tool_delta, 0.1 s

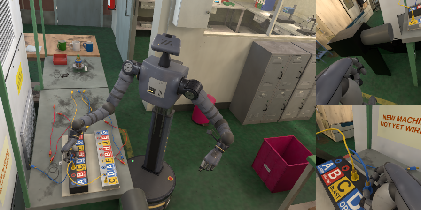R -329 1185 1077, 39 80 -46, -71 -6 -70, 3, tips 21 34 106, 19 57 108, 6 46 62, -10 43 56, -22 42 51. L 411 1084 1037, -21 98 0, 58 13 81, 36, tips 15 -12 111, 15 -82 112, 6 -43 74, -10 -40 66, -21 -39 60. Base. Camera 1237, 8 55 83, 99 -14 0

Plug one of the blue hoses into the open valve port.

R496498505500500500497t499507497i501493497m500500500r500500500l500500500 L501498500500500500499t500500500i500500500m500500500r500500500l500500500 B500500500
